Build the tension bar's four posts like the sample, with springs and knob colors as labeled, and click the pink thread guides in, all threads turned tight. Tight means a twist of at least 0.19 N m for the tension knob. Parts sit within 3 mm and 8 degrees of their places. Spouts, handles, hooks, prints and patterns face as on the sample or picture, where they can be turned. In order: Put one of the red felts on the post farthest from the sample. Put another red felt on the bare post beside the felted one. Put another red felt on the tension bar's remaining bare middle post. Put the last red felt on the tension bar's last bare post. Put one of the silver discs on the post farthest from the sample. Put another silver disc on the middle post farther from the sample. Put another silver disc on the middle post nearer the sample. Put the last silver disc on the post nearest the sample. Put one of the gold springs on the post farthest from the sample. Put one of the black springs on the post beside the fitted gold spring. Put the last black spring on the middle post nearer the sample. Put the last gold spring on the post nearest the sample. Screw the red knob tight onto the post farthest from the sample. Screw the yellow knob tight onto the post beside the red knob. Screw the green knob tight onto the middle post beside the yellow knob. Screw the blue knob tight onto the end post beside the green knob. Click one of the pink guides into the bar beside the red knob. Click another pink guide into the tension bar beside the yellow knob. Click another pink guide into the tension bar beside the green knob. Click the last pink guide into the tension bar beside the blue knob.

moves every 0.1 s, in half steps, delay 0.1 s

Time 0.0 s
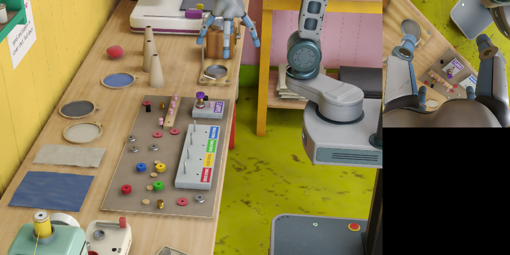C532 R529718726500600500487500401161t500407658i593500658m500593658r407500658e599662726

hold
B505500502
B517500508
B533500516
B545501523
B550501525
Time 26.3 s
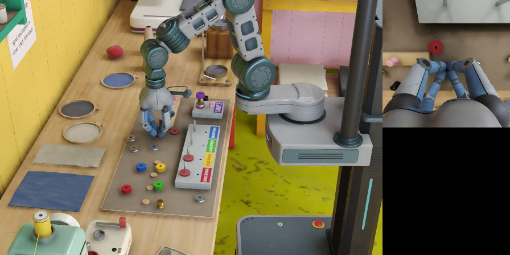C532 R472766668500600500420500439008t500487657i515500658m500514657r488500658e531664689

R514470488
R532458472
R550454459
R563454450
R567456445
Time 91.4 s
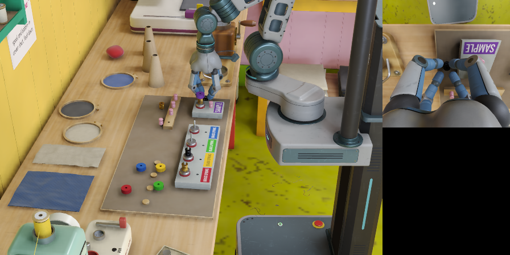C532 R511764719500600501421501439026t500478658i522500657m500522657r478500657e572663728

Rt500506500i496500500m500496500r505500500e498498508
Rt500506500i496500500m500495500r505500500
Rt500506500i496500500r504500500
Rt500501499i495500500m500498500r505500500
Rt500503498i496500498m500495498r504500498
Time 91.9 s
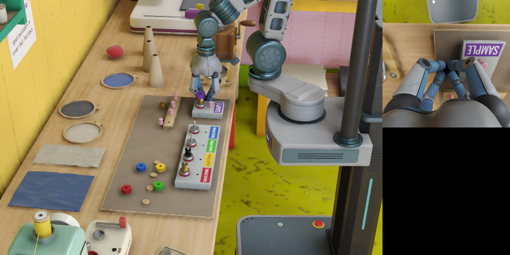C532 R511765719500600501421500439014t500485658i517500658m500518658r484500658e572663729

Rt500507495i491500494m500489494r510500494
R500486500t500511494i485500491m500484491r515500491
R501464498t500510495i486500492e517502514
R498438493e522500524
R496418484499498497500e521502521
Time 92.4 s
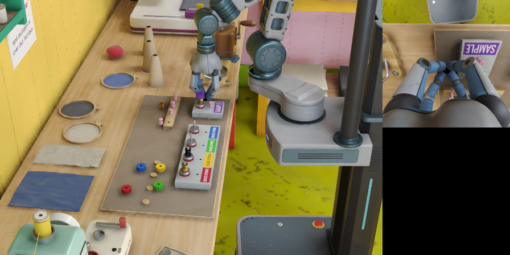C532 R511760719499600501421500439011t500486657i515500657m500516657r485500657e575663732

R492418458
R488434429
R485454407500502500500
R483472399
R482484396
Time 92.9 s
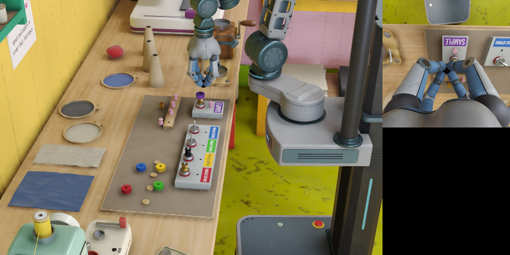C532 R508742703500600500421500439011t500486657i515500657m500516657r485500657e571663731

R481492394
R481498394
R482504394
R484508397
R484512397
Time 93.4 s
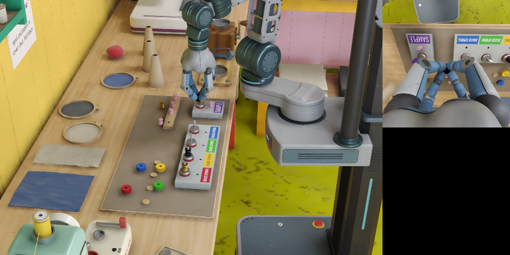C532 R503742675500600501421500439011t500486657i515500657m500516657r485500657e555662719

R482516396
R481518398
R485520414
R489522434
R495516463
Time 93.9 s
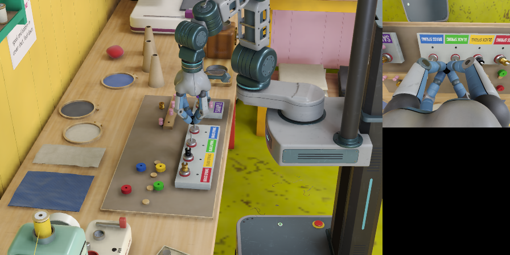C532 R499746650500600501421501439011t500486657i515500657m500516657r485500657e543662701

R498508487
R501500498
hold
Rt500508496m500485492
R499502502
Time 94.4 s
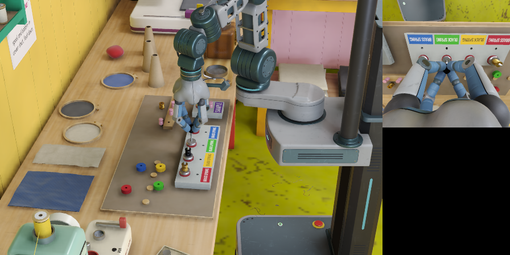C532 R499748646500600500421500439011t500486657i515500657m500516657r485500657e543662700

R499506502
R500508500
R500510500
R500510500
R500512500
